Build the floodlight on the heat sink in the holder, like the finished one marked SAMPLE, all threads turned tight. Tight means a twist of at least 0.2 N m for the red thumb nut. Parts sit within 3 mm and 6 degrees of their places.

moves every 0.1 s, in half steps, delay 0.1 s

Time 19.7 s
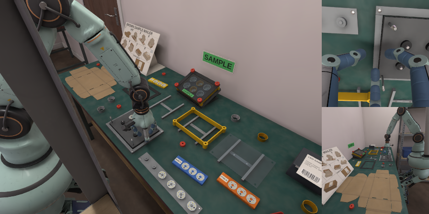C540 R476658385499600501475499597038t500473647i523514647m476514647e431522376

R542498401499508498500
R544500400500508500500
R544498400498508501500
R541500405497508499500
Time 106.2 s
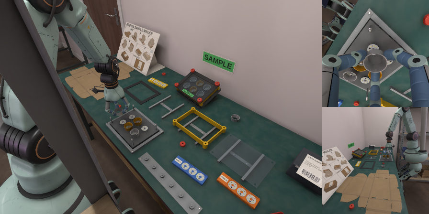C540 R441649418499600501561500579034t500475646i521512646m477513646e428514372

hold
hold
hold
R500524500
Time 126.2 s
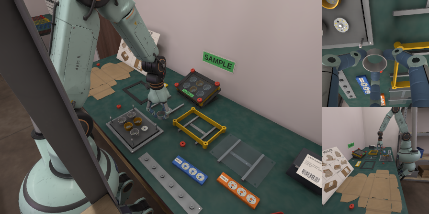C540 R490646408507599492599494510034t500474646i521511646m478512646e454513379

R407492486501522502500
R433514491501514504500
R460534496
R482528498t500508497i490495496m510494496
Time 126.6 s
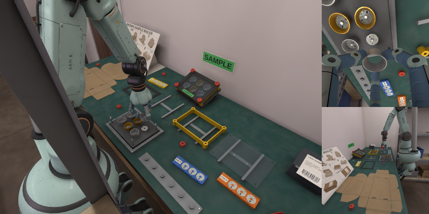C540 R472649405505600492600494498034t500474646i521511646m478512646e447510376

hold
hold
hold
R501524504
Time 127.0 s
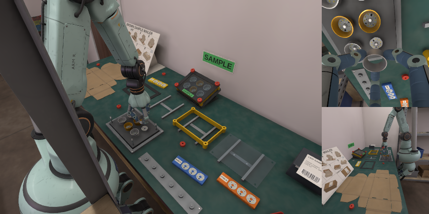C540 R471650405505600492600495498034t500474646i521512646m478512646e447510377

R501546504
R503550503
R501542502
R500530500500500500500
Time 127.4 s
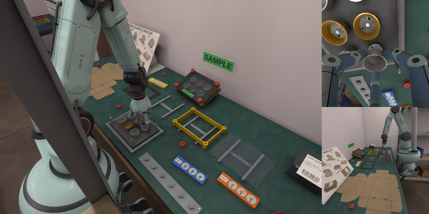C540 R471659405504600491600495498034t500474646i521512646m478512646e453514384

R500522500
R500516500
R500514500
hold
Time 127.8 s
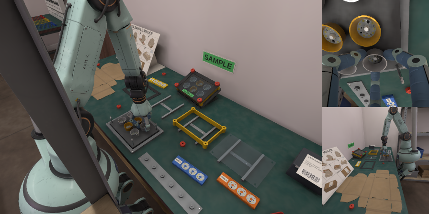C540 R471663405504600491600495498034t500474646i521512646m478512646e456518389

R500502500t500506498i493495498m508496497
Rt500502499i498498499m503498499
Rt500499500i501500500m499500500
Rt500496500i502502500m497501500
Rt500495500i504503500m496502500
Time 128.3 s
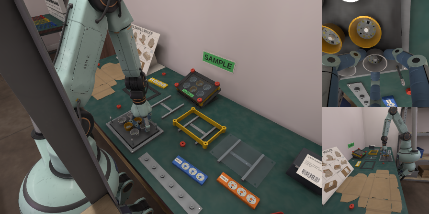C540 R471664405504600491600495498036t500474646i522512646m477513646e457518389

Rt500494500i506504500m495503500
Rt500497500i505503500
hold
hold
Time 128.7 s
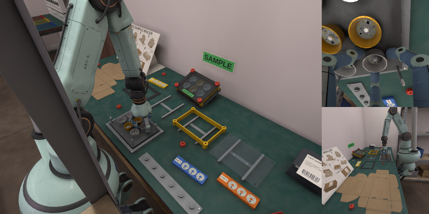C540 R471664405504600491600495498047t500468646i527516646m473515646e457518389

hold
R500470500
R500442500
R499436498
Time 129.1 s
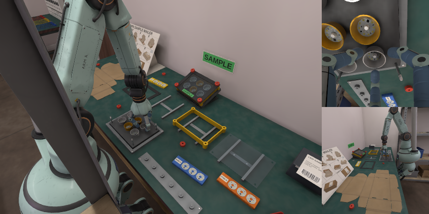C540 R472659405505600491600495498049t500468646i528516646m472516647e455517387

R500446500
R501470502
hold
R500500500
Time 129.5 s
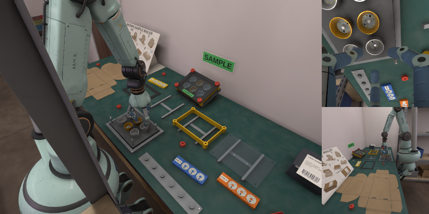C540 R471650405504600491600495498049t500468646i528516646m472516647e448510378

hold
Rt500499500
Rt500488503i510506502m490506502
Rt500460502i533519502m467519502
Rt500442493i555532491m446532491
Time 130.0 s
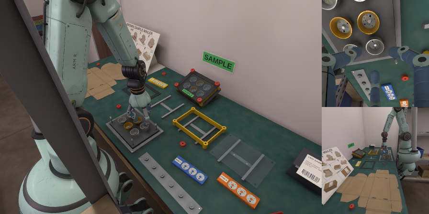C540 R471650405504600491600495498059t500462648i532519648m467518648e448510378

Rt500438480i556532482m444532482
Rt500459480i540523479m460524479
Rt500478486
Rt500492494
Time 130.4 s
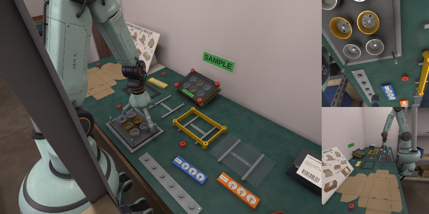C540 R471650405504600491600495498142t500398634i591552633m409553633e448510378

Rt500497496
Rt500499498m499500499
Rt500500498
R504500500500502500500t500505503i494497504m506496504
R533500503502512499500t500501501i498499502m502499502
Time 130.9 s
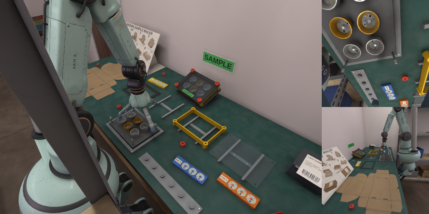C540 R471650405504600491600495498142t500392628i595555629m405555629e448510378

R564500506502524499500t500509506i488493509m512493509
R584498507503530501500t500505505i496497503m505497503
R591498509504532500500t500506505i497498502m503498502
R595498509504534499500t500503503i499499500m501499500
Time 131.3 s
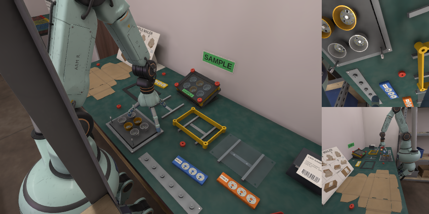C540 R483650407503600492598496482142t500399633i587550636m413550636e453512379

R595498509504536499500t500504503i498499501m502499502
R595498507504536499500
R593500508504534499500t500505503i495498503m505497503
R593500508504534499500t500500501i498499501m501499500
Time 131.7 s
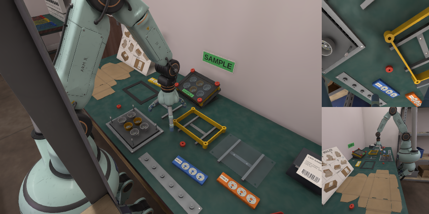C540 R506650409500600495589498454142t500403637i585549636m415549637e465519381

R593498508504536499500
R593498508506534498500
R589500509506532498500m499501500
R564512506504524499500
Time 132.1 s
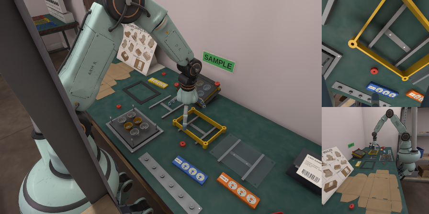C540 R524650411500600498575499434142t500403638i583548637m416548637e473524382

R537520503502514499500
R518514502499506498500
R504506500499502498500
hold
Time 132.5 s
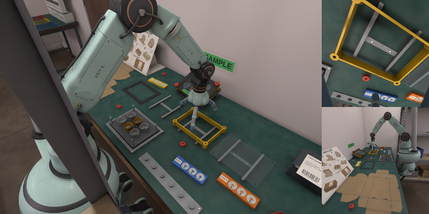C540 R534652412499600499566500425142t500403638i584548637m416549637e480529384

hold
R500524500
R498550501
R498556501
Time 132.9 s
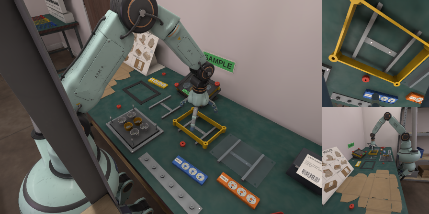C540 R534655412500600499566500425142t500403637i584548637m416549637e480530384

R500548500
R499538498
R500528500
R500514500
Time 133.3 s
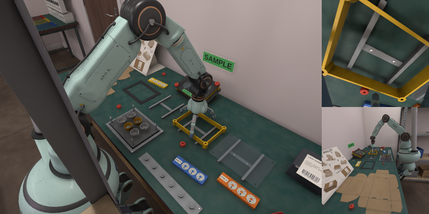C540 R534665412500600499566500425142t500403637i584548637m416549637e485536387

hold
hold
Rt500508505i497498503m506496505
hold
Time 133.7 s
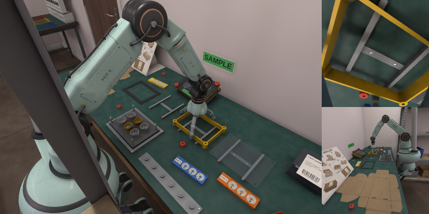C540 R534667412500600499566500425142t500403638i584548637m416549637e486537387

Rm506496504
Rt500505503i496498503m506497504
Ri500501500m502499501
Rt500503502i500501500
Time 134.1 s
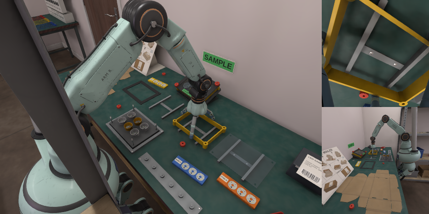C540 R534667412500600499566500425142t500411643i581547639m420545641e486537387

Rt500502501i494497504m508496504
Rt500513504i478487509m523487509
Rt500524506i464479511m538479510
Rt500528506i459477510m543477509
Ri460481510
Ri460482509m542481508
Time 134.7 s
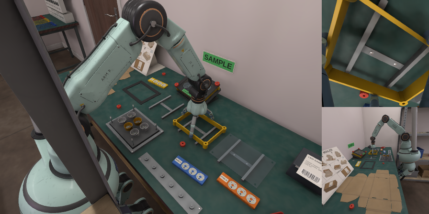C540 R534667412500600499566499425142t500417645i579542641m424541643e486537387

Ri459483509
Rm542483508
hold
R500498500i458484509m543484508
R500478500
R502452499i459485509
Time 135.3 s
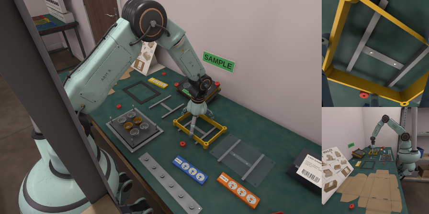C540 R534666412500600500566500425142t500419645i579542641m424541643e485536387

R500424500
R500408500
R500416500
R500436500t500521505i458486509m543484508
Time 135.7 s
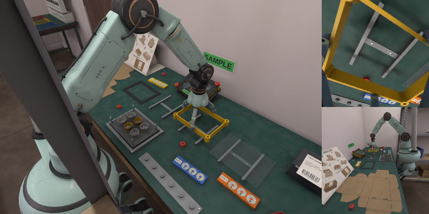C540 R534652412500600500566500425142t500420646i579542641m424541643e479529384

R500466500
hold
hold
Rt500520504m544484508
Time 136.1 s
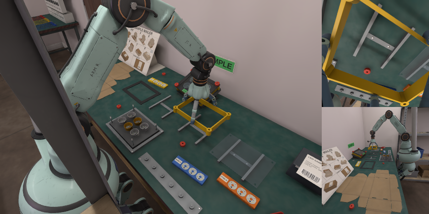C540 R534644412500600500566500425142t500420646i578543641m424541643e475525381

hold
B499501500
Rt500519504i457487509m544485508 B499504500
B500507500
B500510500
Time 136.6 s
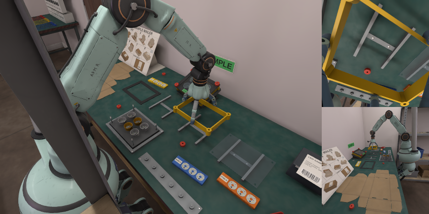C540 R533644412500600500566500425142t500420646i578543641m424541643e474525383

R501498502 B499513500
Rt500517504i457487509m545485508 B499516500
B499518500
B499521500
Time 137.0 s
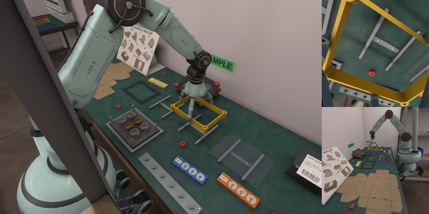C540 R530644416500600500566500425142t500420646i578543641m424541643e471525386

B498523499
B498525499
Rt500516504i456488509m546486508 B498528500
B498530500
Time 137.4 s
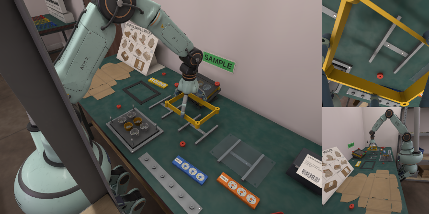C540 R523644423500600500566500425142t500420646i578543641m424541643e464525393

B498532500
B498533500
B498534500
Rt500515504i455488509m547487508 B498535499
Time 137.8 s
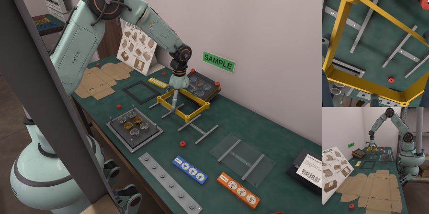C540 R513644433500600500566500425142t500420646i578543641m424541643e454525403

B498537499
B498538500
B497539500
Rt500514504i455489509 B497539499
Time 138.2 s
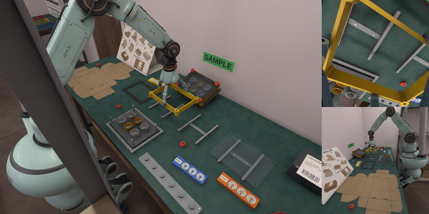C540 R502644444500600500566500425142t500420646i578543641m424542643e443525414

B498539499
B498539500
Rt501513503m548487507 B497539500
B497538500
